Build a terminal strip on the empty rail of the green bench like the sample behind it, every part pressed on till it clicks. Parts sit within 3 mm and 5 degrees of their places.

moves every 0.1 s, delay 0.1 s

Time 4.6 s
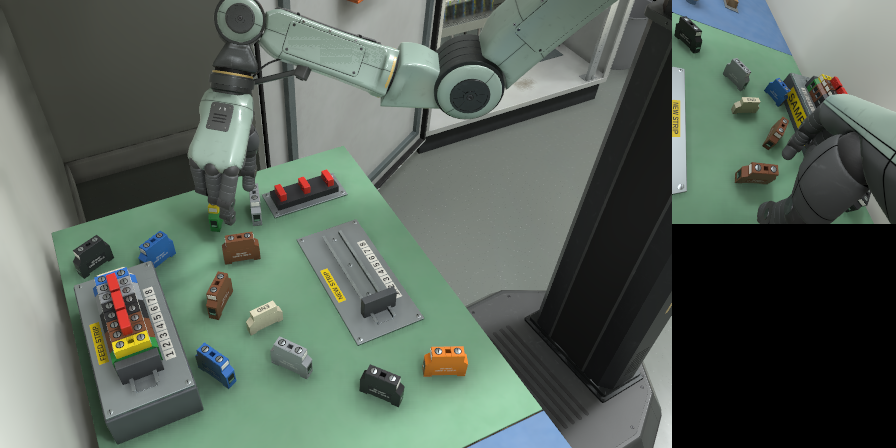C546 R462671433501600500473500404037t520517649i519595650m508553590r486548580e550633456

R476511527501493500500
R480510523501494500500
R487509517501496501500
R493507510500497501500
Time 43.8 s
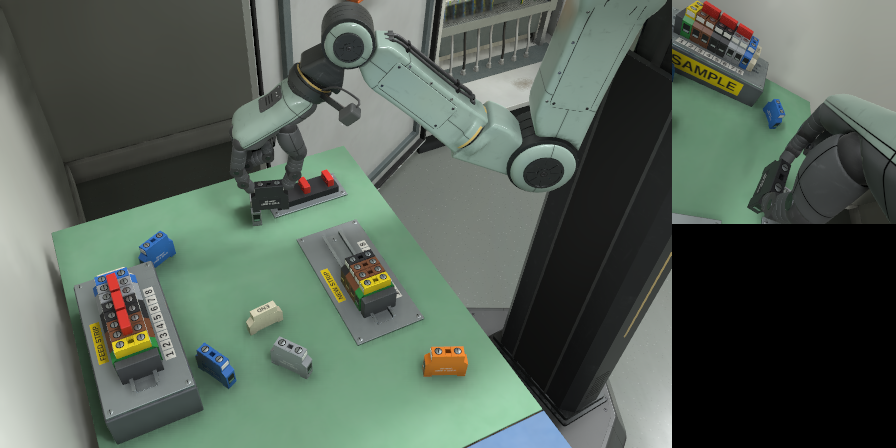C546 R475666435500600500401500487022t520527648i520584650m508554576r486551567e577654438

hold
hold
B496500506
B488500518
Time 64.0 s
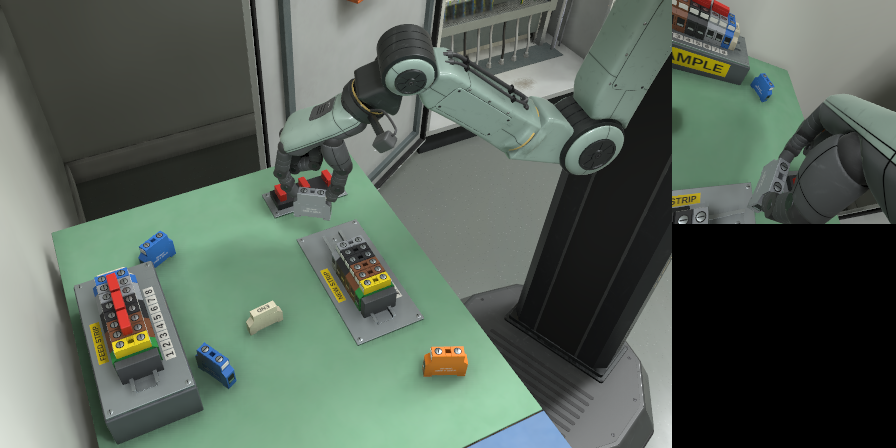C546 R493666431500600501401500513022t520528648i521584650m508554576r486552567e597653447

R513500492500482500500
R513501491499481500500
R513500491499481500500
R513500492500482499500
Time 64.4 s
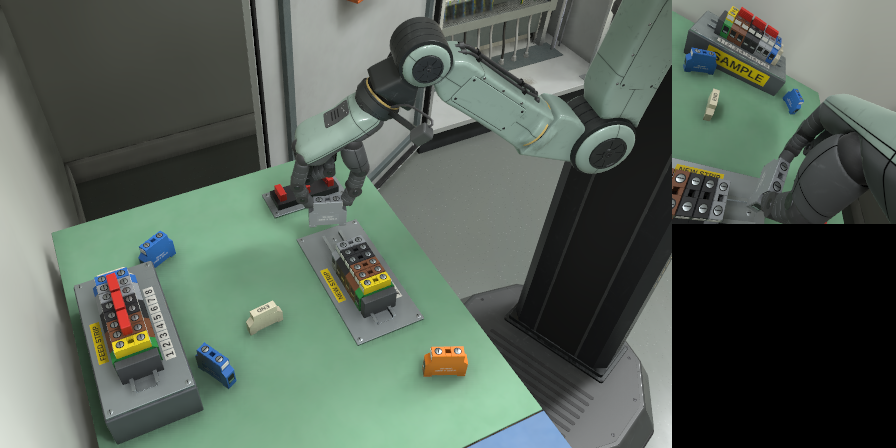C546 R498667427499600500401499487022t521528648i521584650m508554576r486552567e601654448

R512500492500483499500
R509500493500486500500
R507501495499490500500
hold
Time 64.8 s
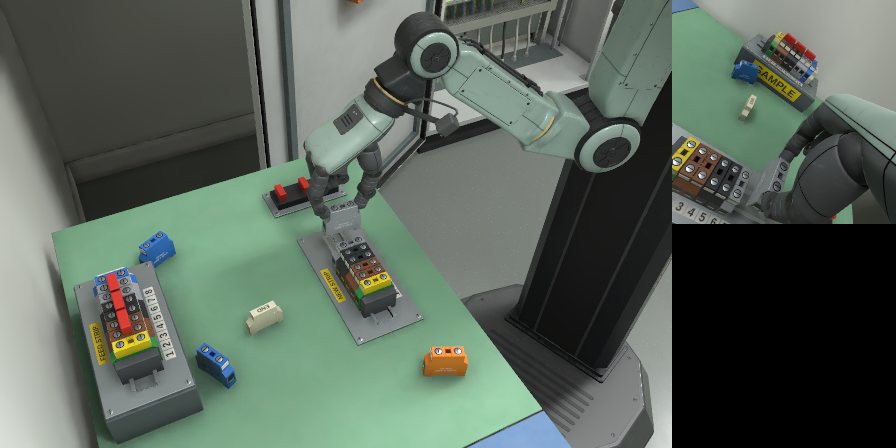C546 R504667423499600501408499461022t521528648i521584650m508554576r486552567e604654449

R501500500
hold
hold
R500501500501500499500t504529492i503472492
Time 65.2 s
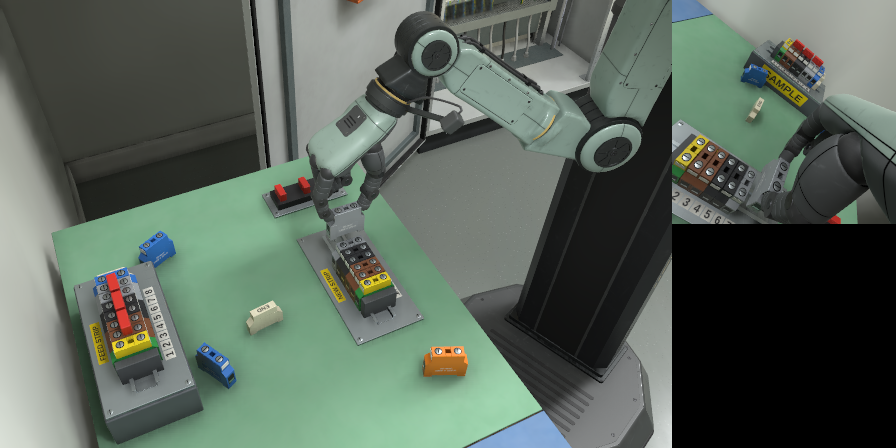C546 R504667423499600500409499459022t521528648i521584650m508554576r486552567e604654449

R499503501502500498500
R497511499502501496500t503530491
R495520497503501494500t502528492i504473492
R495524496503500494500t502526493i504475493
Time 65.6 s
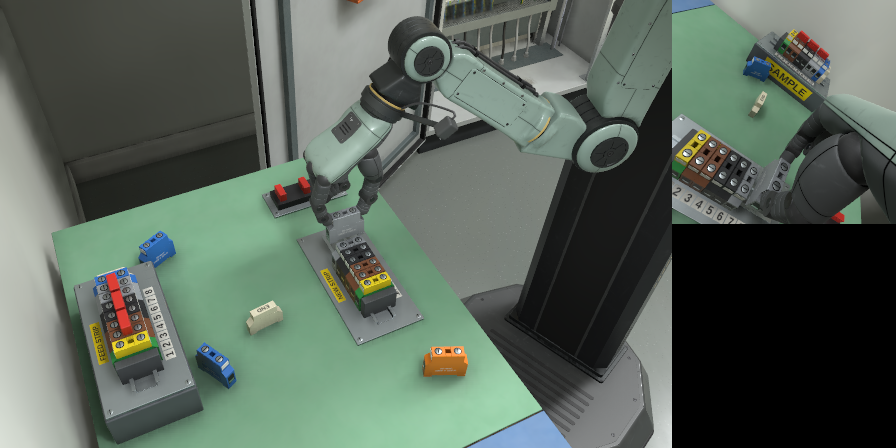C546 R504671423504600502409505460022t522528648i520584650m508554576r486552567e602654449

R497524497502500496500t501524493i504476493
R499518499501500498500t501523494i504477494
R501510500i503478494
R502504501t501522494
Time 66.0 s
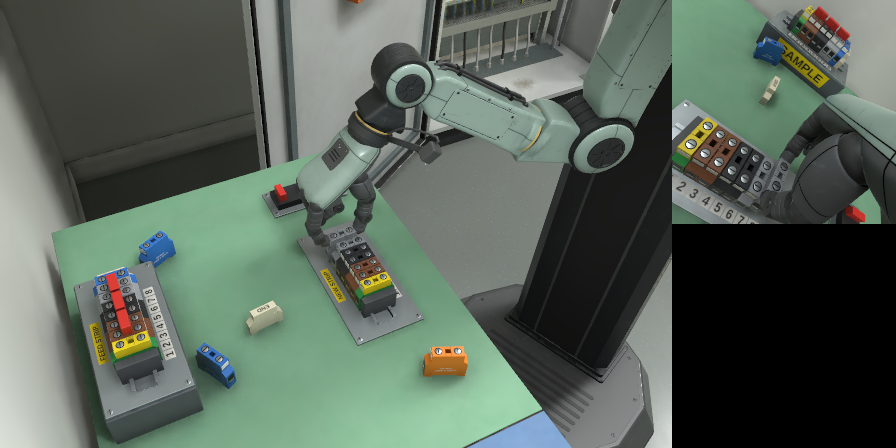C546 R503680422510599505409511460022t522528648i520585650m508554576r486552567e600653448

R504502501i503479495
R505501501498500504500t500521495
R505502502497500507500
R504504502497500506500
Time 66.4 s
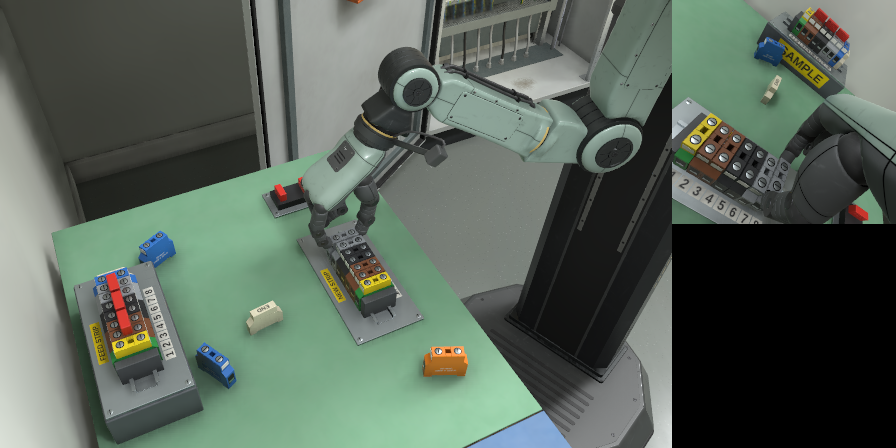C546 R504681422504600503409505460022t521528648i520585650m508554576r486552567e606654449

R503507501498500504500
R502511500499500502500t501520495i503479495
R501515500
R500517500t501522495i503478494
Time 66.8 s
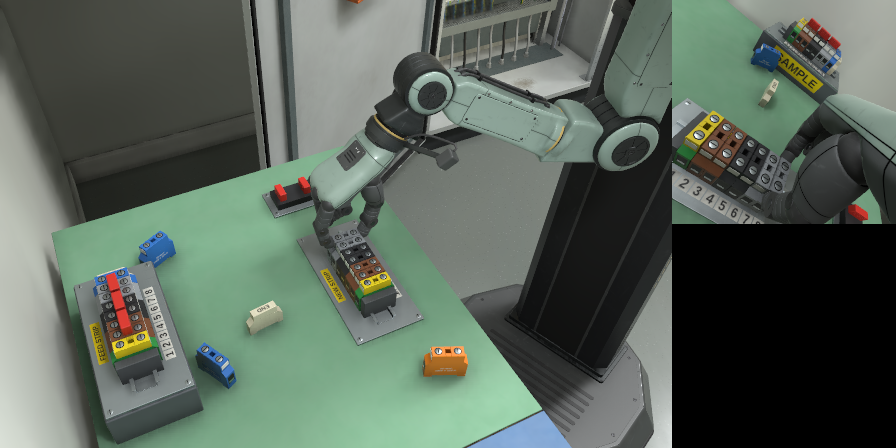C546 R504682423499600500409499459022t520528648i520584650m508554576r486552567e610654450

Rt502527493i504473492
R501509500t502531491i505470491
R501502501t503534489i506468489
R500498501
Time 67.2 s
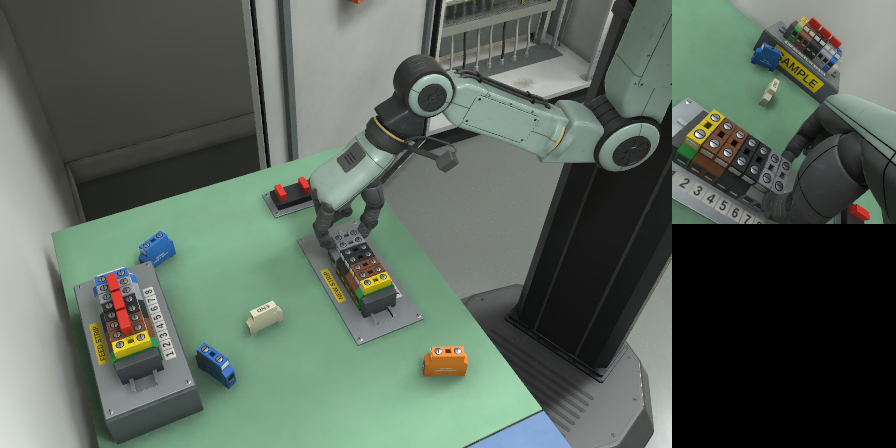C546 R505682422499600501409500459022t520527648i520584649m508554576r486552567e610654450

R501495500t502533490
R501495499i503469489
R501495499t501531491i502470490
Rt501528492i503473492
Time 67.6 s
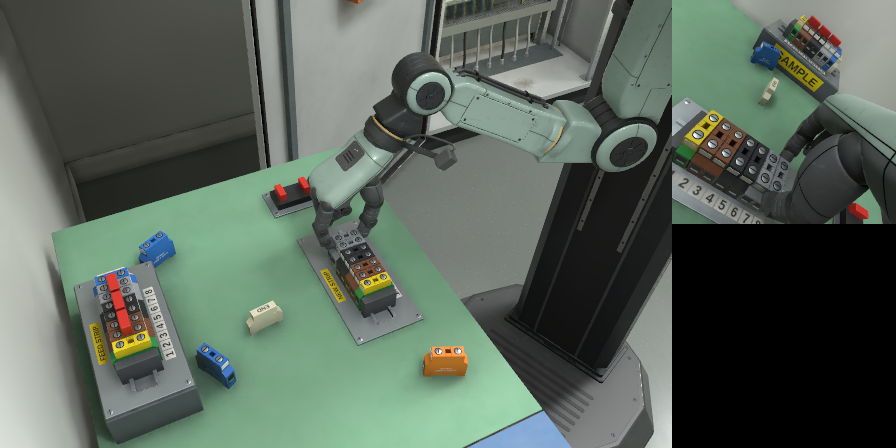C546 R505682423500600501408501460022t520528648i520584649m508554576r486552567e610654450

Rt502525493i504476493
Rt501518496i502483496
R500497500t500506499i500494499
Rt499500500i499500500
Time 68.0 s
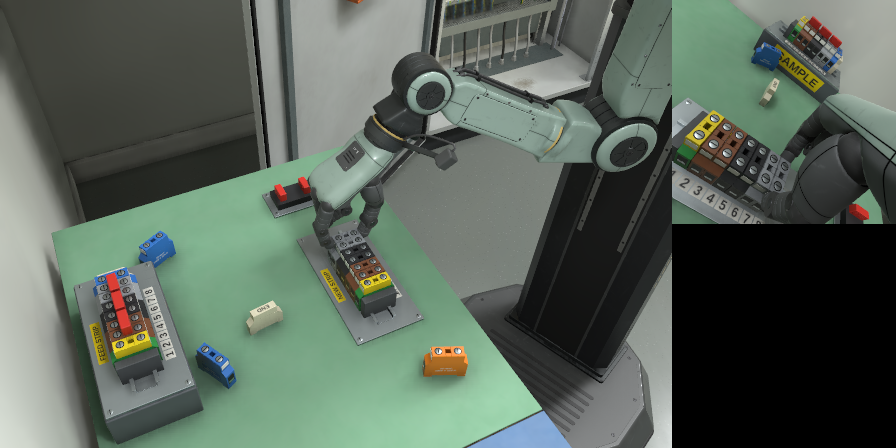C546 R505682422500600501409501459023t520527649i520584650m508554576r486552567e610654450

Rt500500499
R500495501t500500499i500500499
R500488500t500499500i500500499
R498483500t500498500i500502500
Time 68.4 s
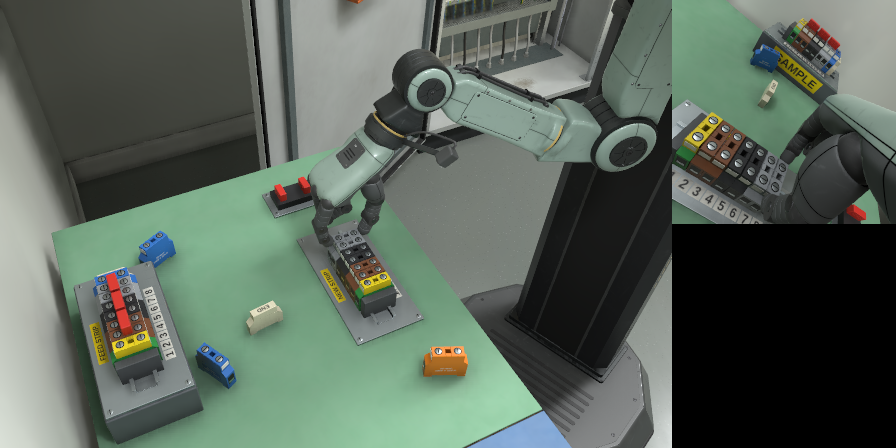C546 R505679423500600501409500460025t520525648i520586649m508554576r486552567e609654450

R487485500500497500500t500493500i500507500m500499504r500498504
R474489499500495500500t500492500i500509500m500498508r500497507
R461494499500493499500i500506500m500498509r500497508
R452497499500491500500t500498501m500500507r500499507
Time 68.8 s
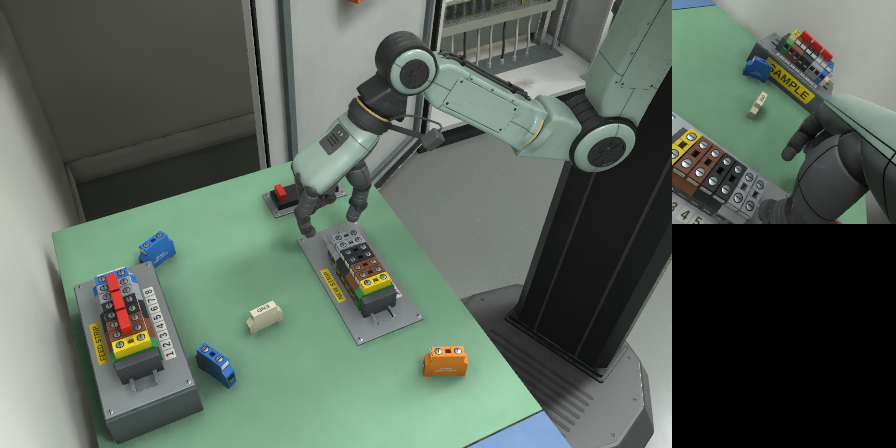C546 R497674422500600501411500455035t520518648i519594649m508552581r486549572e601654449

R449498499500491500500m500501506r500500505
R449500500500491500500r500500504
R449501500500491501500
R450502499499491501500m500500501
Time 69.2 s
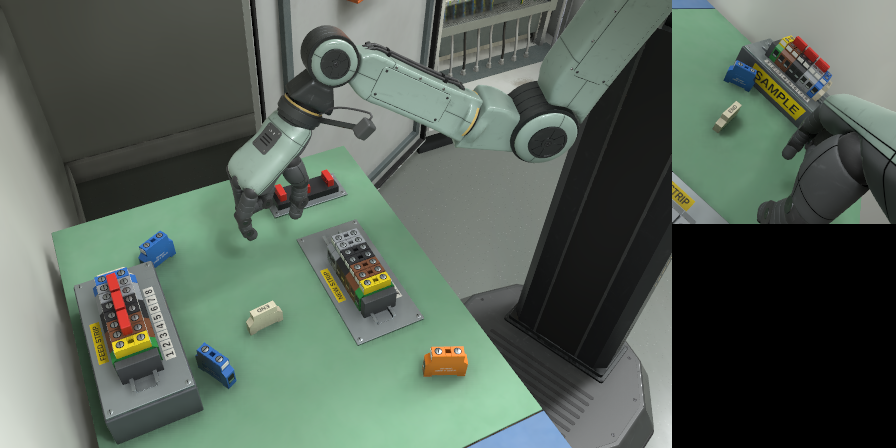C546 R474674422501600501418502442037t520517649i519595649m508553589r486549579e578648448

R451503499499491501500
R453503499500492501500
R458503499500493501500
R462503499500493501500
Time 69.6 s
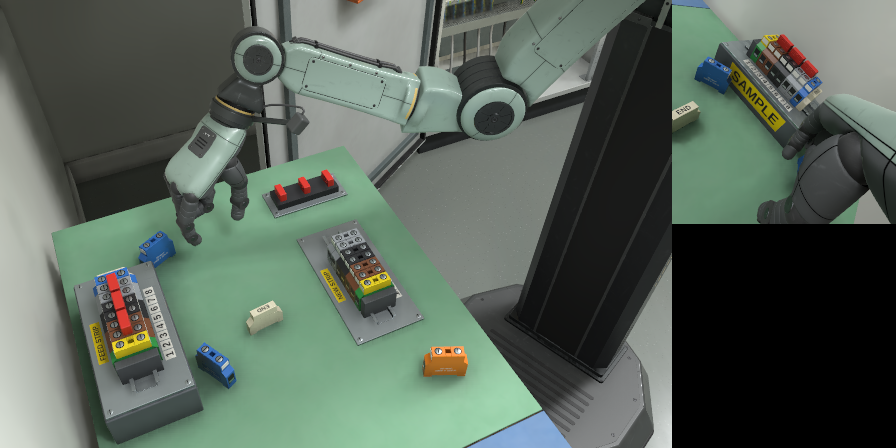C546 R453675422501600501427502432037t520518649i519595650m508553589r486549580e557637449

R464503499500493501500
R468503500500494501500
R472503500499495501500
R475503500499496501500
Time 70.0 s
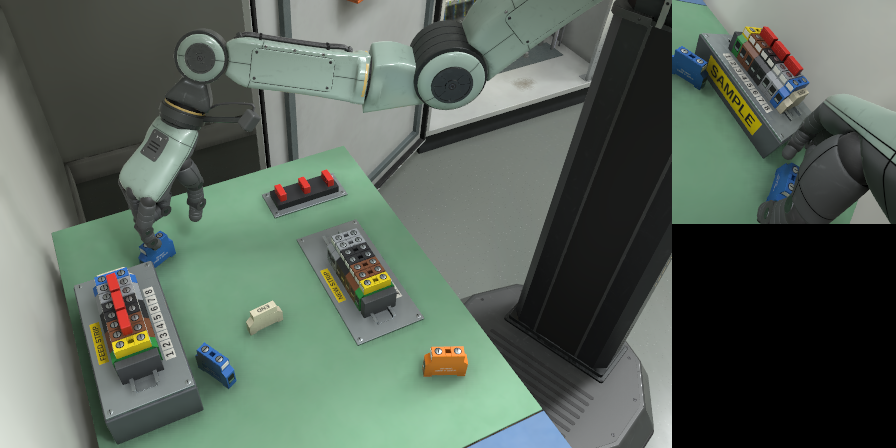C546 R436676422502600500435501424037t520518649i519595650m508553589r486549580e537620449

R480503499500497502500
R486503499500498501500
R493502499
R498500500
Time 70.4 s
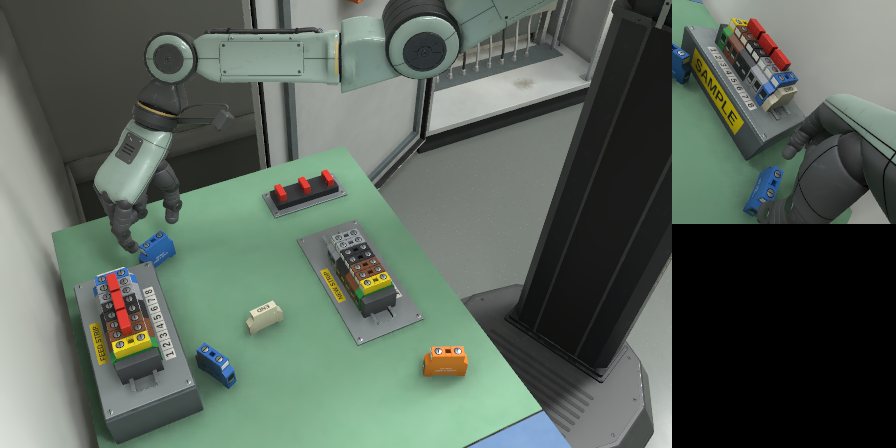C546 R429677422501600500438501422037t520518649i519595650m508553589r486549580e529610450

R501500500500500501500
R501500500
hold
R500501500t500502499i500499500
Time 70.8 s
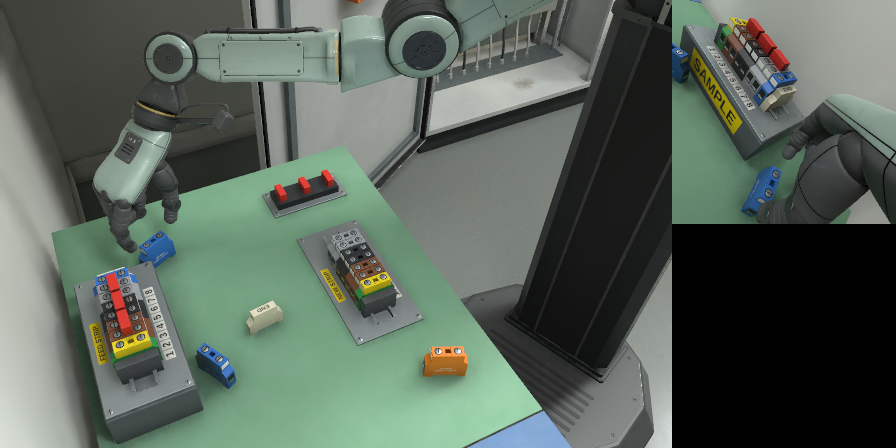C546 R430677422500600500438500422037t520518649i519595650m508553589r486549580e530611450

R500505500t500504499i501497500
R500509501t500509499i501491500m500500498r500500497
R500512501t500501500i500498500m500500501r501500500
R500513501t500504500i500496500m500499500
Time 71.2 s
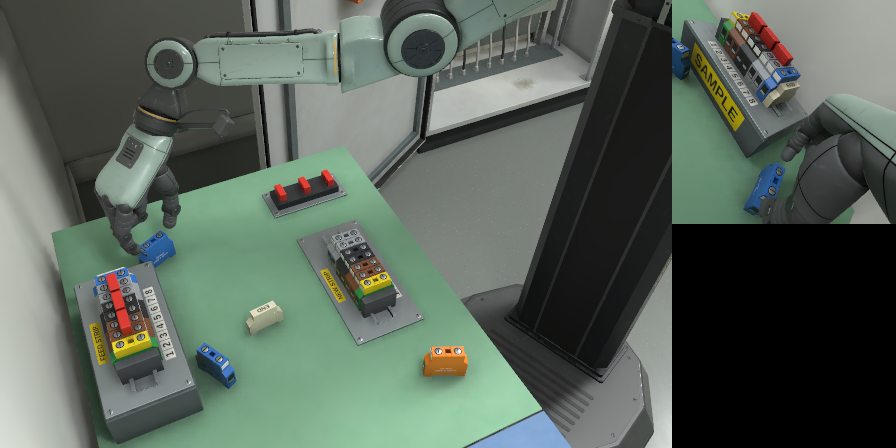C546 R429680422500600500438500422028t520524648i520589650m508553588r487549578e529610450

R501509500t500512498i501488498m500500498r500500498
R500504500t499501500i499498500m500500501r500500501
Rt499499500i499501500m500500501
Rt501509499i501491499m500500499r499500500
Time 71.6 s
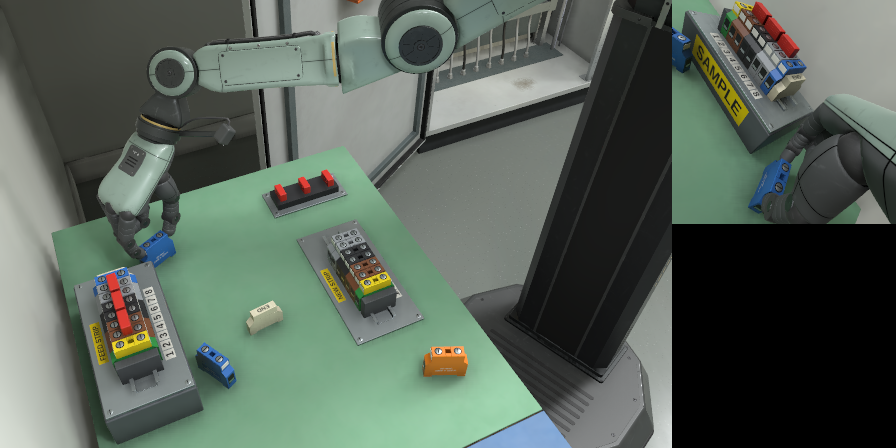C546 R429683422500600500438500422024t520526648i520587649m508552589r487548579e529609450

R500501500t502521496i503480496m500500496r500500496
Rt502526493i504474493
R500499500m500500496r500500496
R501492500t502526493i503474493m500500496r500500497
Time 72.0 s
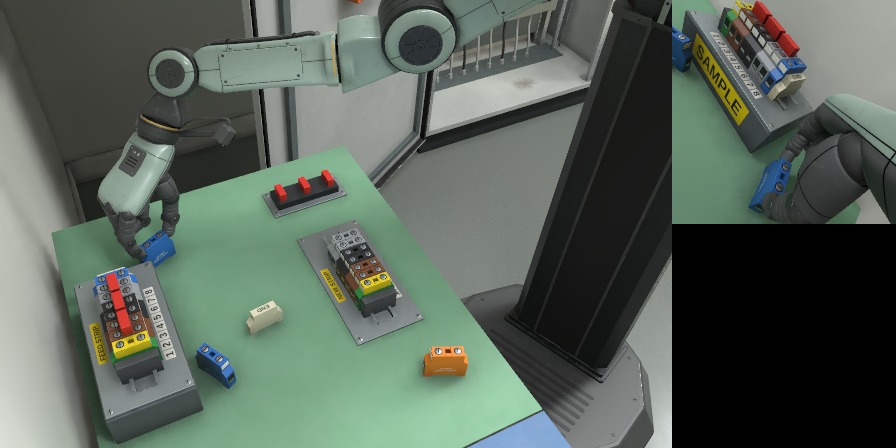C546 R429683422500600500438500422021t520528648i520585649m508552585r487548576e528609450

R501483500m500500496r500500497
R506478500500501500500i504474493m500500496r500501497
R511477500500502500500m500500496r500501497
R518481501500503500500
